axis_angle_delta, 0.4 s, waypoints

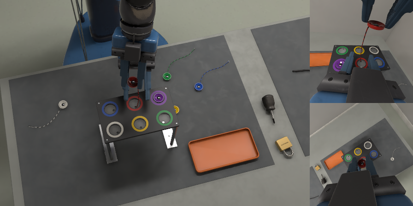R 648 -89 326, 45 -22 -87, -46 -89 0, 27. L 639 -77 216, 89 -28 -36, -31 -95 0, 44. Camera 1042 -199 1128, -37 16 -91, 33 94 3

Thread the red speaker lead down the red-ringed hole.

right position: -0.4 -0.4 -0.7; rotation: 0.14 -0.97 -0.19 0.1; gripper: 0.0
left position: -3.0 0.5 1.7; rotation: 0.29 0.96 0.00 9.2
